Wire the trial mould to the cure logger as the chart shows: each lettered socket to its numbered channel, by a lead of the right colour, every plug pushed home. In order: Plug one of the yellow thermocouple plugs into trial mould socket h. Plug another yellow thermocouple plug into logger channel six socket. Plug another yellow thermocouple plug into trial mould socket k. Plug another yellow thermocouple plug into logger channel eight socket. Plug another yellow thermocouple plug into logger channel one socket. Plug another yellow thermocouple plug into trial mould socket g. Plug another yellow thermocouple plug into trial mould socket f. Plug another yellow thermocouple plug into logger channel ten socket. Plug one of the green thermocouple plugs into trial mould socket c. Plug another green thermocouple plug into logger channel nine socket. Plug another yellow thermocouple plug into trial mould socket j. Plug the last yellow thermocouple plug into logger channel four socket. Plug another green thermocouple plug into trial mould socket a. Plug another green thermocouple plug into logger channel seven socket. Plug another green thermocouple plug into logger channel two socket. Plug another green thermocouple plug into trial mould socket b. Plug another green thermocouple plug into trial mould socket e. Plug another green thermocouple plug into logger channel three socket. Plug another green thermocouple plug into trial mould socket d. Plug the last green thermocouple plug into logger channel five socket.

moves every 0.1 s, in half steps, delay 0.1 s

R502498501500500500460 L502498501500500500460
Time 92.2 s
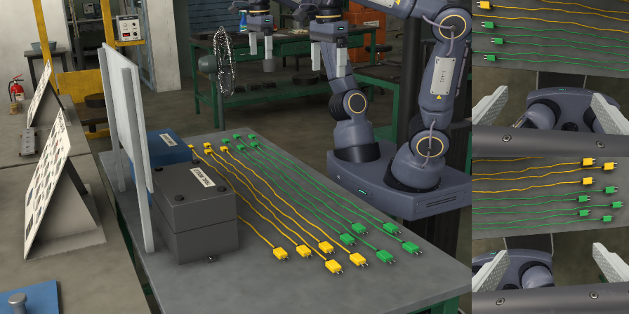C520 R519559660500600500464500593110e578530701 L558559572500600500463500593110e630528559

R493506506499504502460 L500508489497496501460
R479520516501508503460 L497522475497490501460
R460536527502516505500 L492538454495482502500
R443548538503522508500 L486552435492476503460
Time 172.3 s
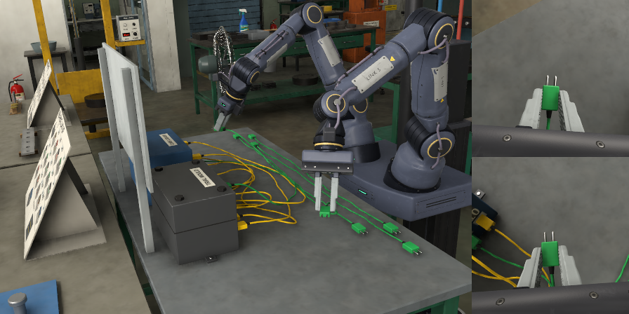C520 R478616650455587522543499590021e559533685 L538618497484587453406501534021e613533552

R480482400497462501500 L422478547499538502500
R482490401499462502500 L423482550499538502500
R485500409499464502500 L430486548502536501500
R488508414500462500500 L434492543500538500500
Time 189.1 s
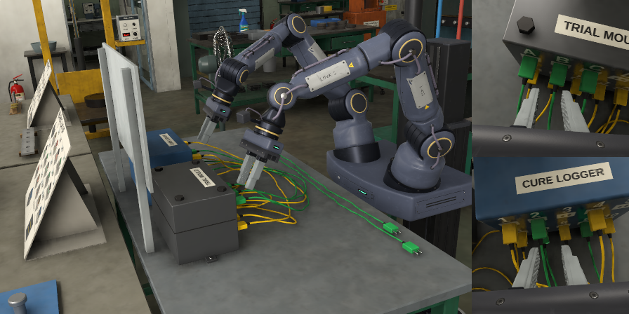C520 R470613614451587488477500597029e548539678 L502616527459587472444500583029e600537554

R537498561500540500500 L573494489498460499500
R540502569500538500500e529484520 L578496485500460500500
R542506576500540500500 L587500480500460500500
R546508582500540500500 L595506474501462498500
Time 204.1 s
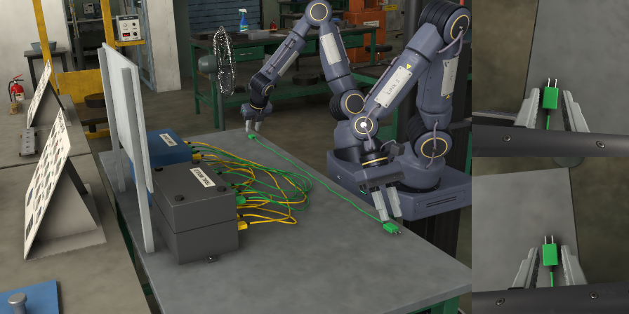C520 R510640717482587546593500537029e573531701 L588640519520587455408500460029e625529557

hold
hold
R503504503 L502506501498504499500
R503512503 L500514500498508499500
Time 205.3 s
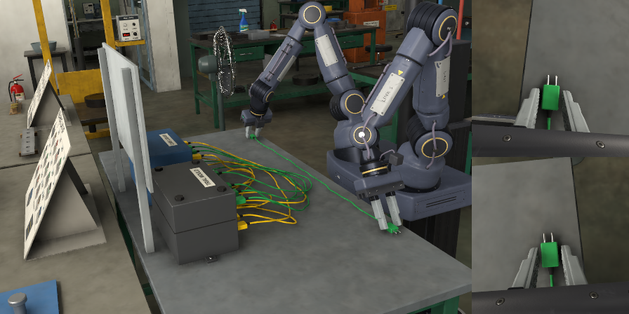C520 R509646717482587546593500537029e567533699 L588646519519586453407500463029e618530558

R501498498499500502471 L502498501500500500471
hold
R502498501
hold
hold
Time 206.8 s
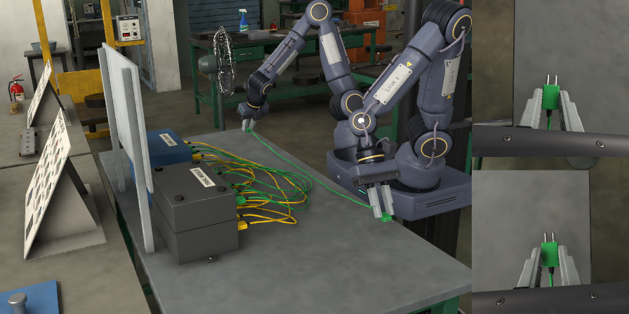C520 R502635713474587542585500552021e574531701 L580634518510586451402500481021e629529557

R438454444500466500500 L425448499500538500500
R435458435500464500500 L419450505500538500500
R437460429500464500500 L412452512500538500500
R439462423499464502500 L410456517499538502500
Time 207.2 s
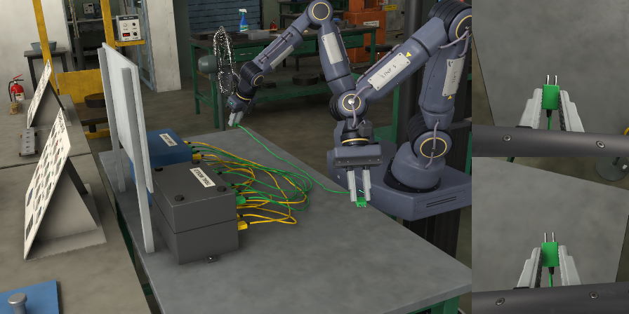C520 R488626701464587535569500572021e571532699 L563624518496587450400501509021e629529558

R445466419499464502500 L412462524499538502500
R449470414499464502500 L409468532500538500500
R456474413500466500500 L411474537500538500500
R459478412500464500500e469510491 L412478541502538501500
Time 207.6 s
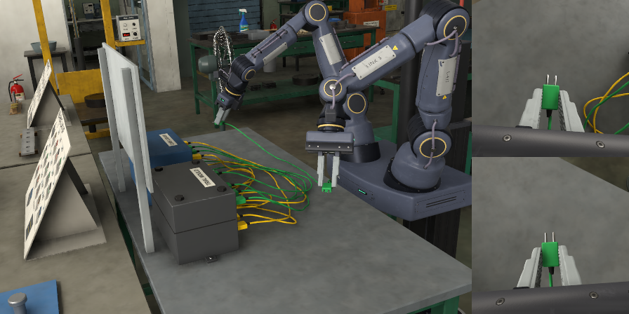C520 R477620683456586524548500588021e565533696 L543616524483587453407501536021e621529559

R465482416500464500500 L417482543501538503500
R470486420497466501500 L420488547499538502500
R473486419497466501500 L421492549499538502500
R475492424500464500500 L426496549502536501500
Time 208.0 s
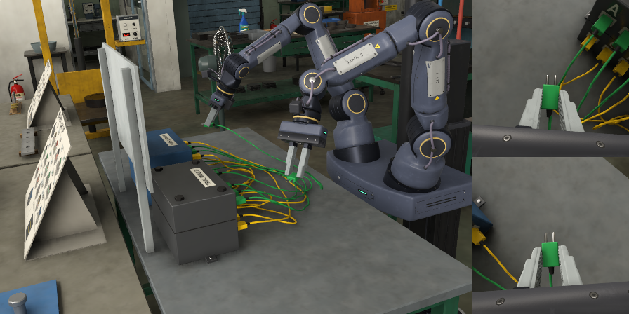C520 R469616665451587512524500597021e559535693 L525613533470587460420501560021e613530560

R476496429500464500500 L428498548502538501500
R477498438499466502500 L434502545500538500500
R476500444499466502500 L439506541499538502500
R476502450500464500500 L445508537501538503500
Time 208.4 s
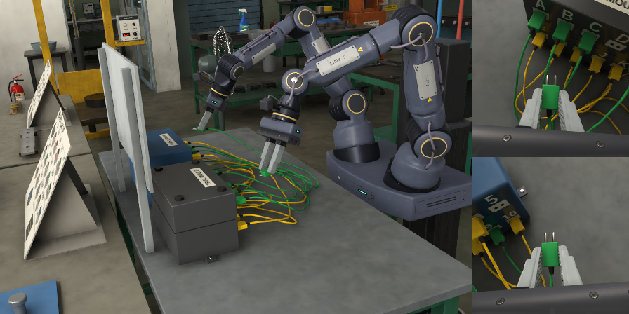C520 R463616651450587499499500600021e553537691 L510613543461587470440501580021e605533560

R476506457500464500500 L449508532501538503500
R474508467500466500500 L445512526500530500500
R474508473499468502500 L435518518500520500500
R472508479499474502500 L433522509500510500500
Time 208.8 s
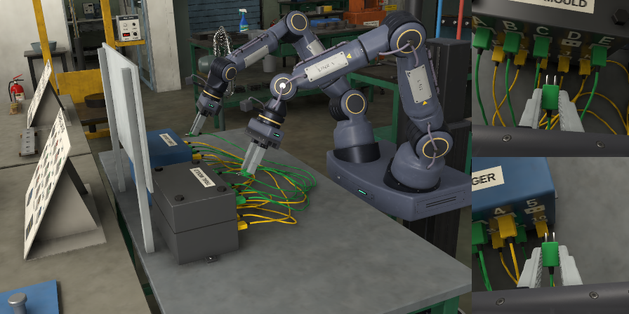C520 R458617642452587487473500596021e547542691 L498616549454587480461500592021e596537558

R472510483500484500500 L446518496
R481506488 L467510492
L488502493
R501498498
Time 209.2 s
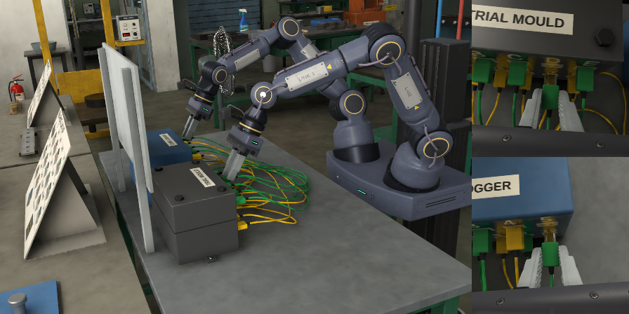C520 R452619639454587482464500593021e542545691 L487620549454587482463500593021e588541558

hold
hold
hold
R498496499498496499500 L499498497500502500500
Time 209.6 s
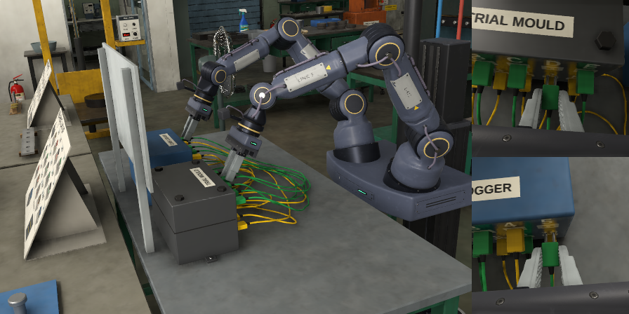C520 R452619639453587482464500593021e542545691 L488619549454587481463500593021e588541558

R494496498 L495496496
R491498496500496500500 L493496497499502502500
R489498494 L491498496
R489498494 L489498496
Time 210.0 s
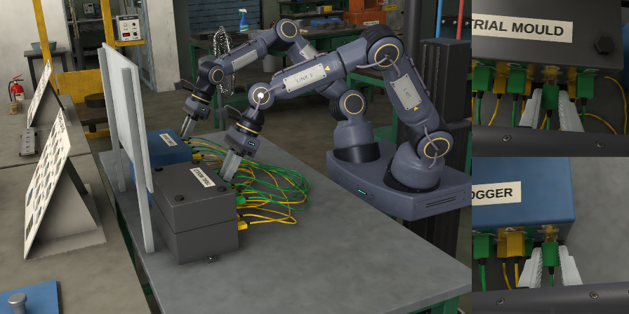C520 R450619638454587481461500592021e541547691 L486619548453586482465500594021e587542558

R489498494 L489498494
R493498497 L493498497
R494498498
hold
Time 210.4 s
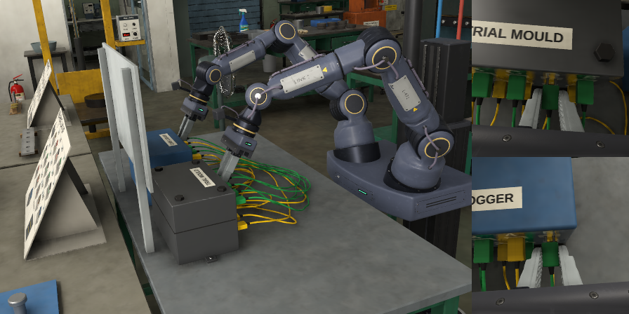C520 R449619638455587481461500592021e539548690 L484619547454587482464501593021e586543558

hold
hold
R493498497 L493498497
R485498494 L486498492
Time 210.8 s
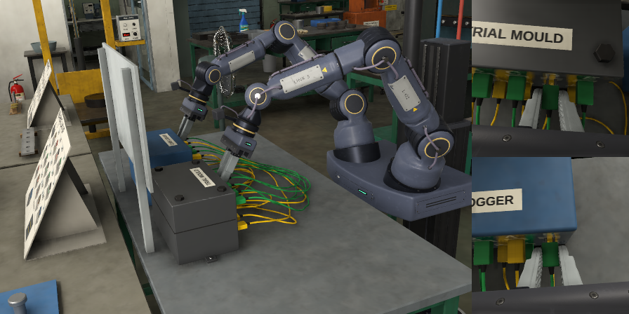C520 R448619637455587481461500592021e539548689 L484619547454587482464501593021e585544557

R479498492 L480498490
R476498491 L478498490
L479500492
hold
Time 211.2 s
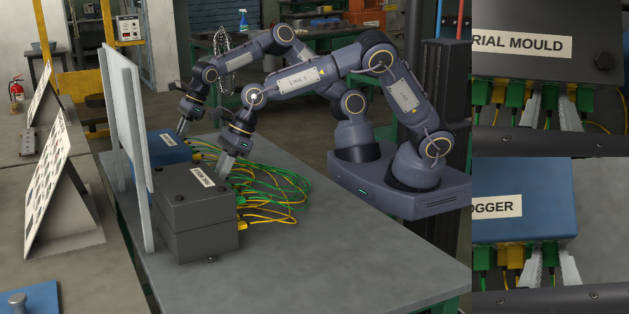C520 R447619637456588481462501592021e537550688 L482619546454587482464501593021e583545557

R493498497498500506500 L496500499
R500500500 L504500501
R502498501
R502498501 L504498501
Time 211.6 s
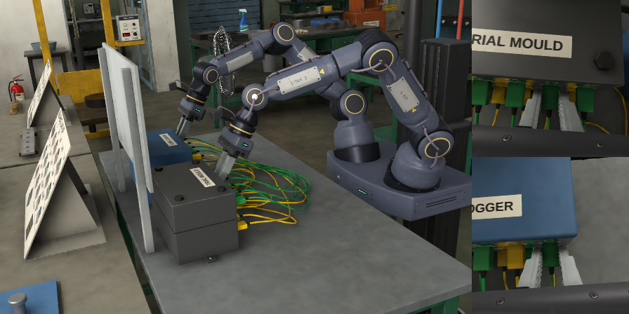C520 R447619637454587481462501592021e538549689 L482619546453586482464501593021e584544557

hold
hold
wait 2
L506498502
hold
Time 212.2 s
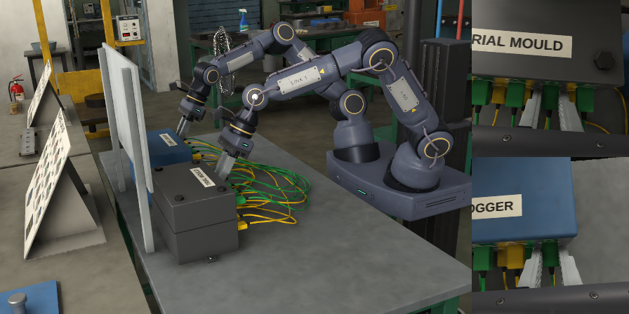C520 R447619637454587481462501592021e538548689 L482619546453586481464501593021e585544558

hold
R502498501500500500510 L506498502501500498510
R502498501500500500508 L506498502501500498508
hold
L504496501
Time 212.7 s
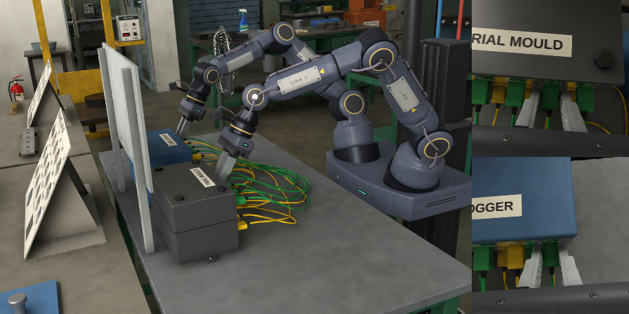C520 R447619637454587480462501592031e538548689 L483619547453586482464501593029e585544558

R503498499 L504494501
R510492502 L510484502
R521482506 L522466504
R532470512 L542448501
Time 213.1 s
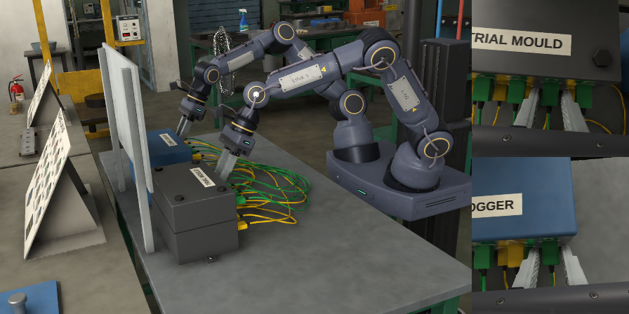C520 R448618637454587481462501592029e539548689 L484617547453587482464501593029e586543558

R540464517 L558438494
R548458520 L573442476
R555454525 L583450461
R557454530 L585462451
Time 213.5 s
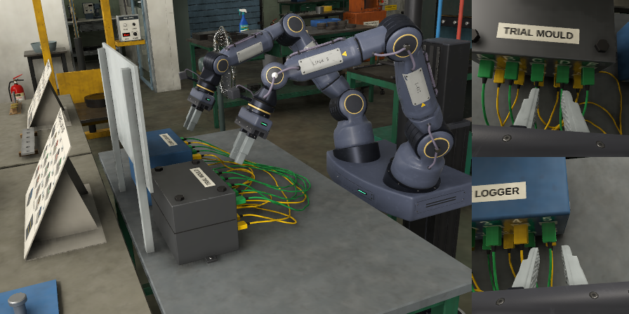C520 R456611641454587480462501592029e547542693 L496605544453586482464501593029e598537556

R557456537 L586470447
R556460538500500500500 L586476443
R554464538 L585480440
R550468538 L580484441
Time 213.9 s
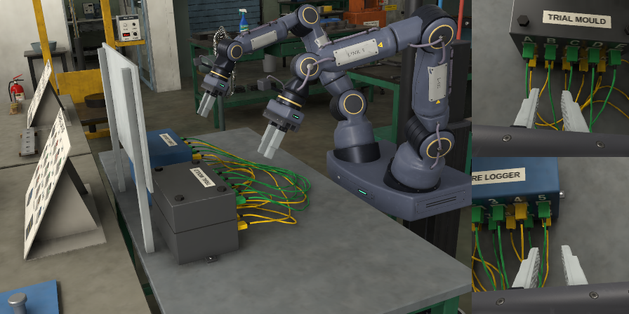C520 R469601649454586480462500592029e563535700 L516599531453586482465500594029e620531553

R544472536 L577486444
R532480527 L559490458
R522486521 L542492469
R513494511 L521496484
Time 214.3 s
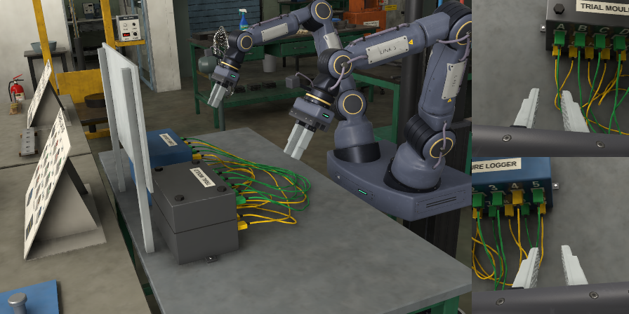C520 R477596656454586480462501592029e572532702 L529596522453586482465500594029e631530553

L508498495
hold
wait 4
L500500500
hold
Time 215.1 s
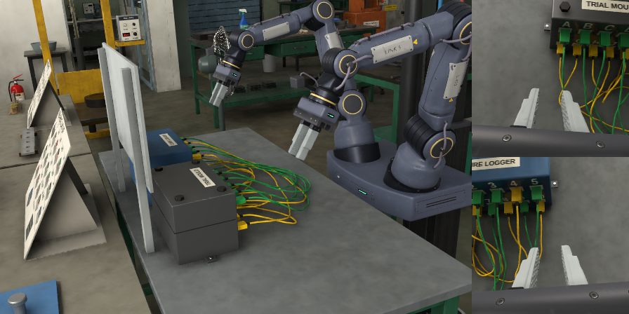C520 R477596656454587480462501592029e573532702 L530596521453587482464501593029e631530553

hold
hold
hold
hold
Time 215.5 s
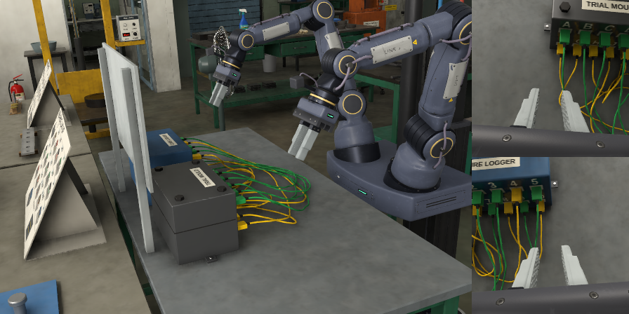C520 R477596656454587480462501592029e573532702 L530596521453587482464501593029e631530553

hold
hold
hold
hold
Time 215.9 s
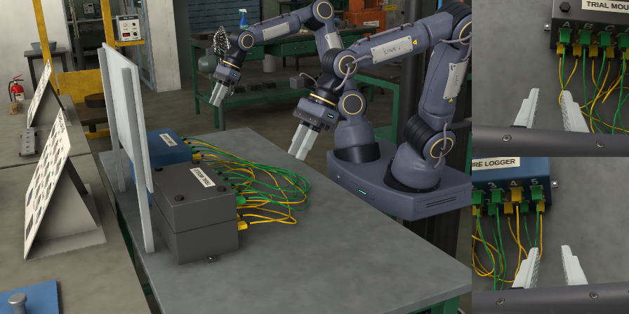C520 R477596656454587480462501592029e573532702 L530597521453587482464501593029e631530553

done
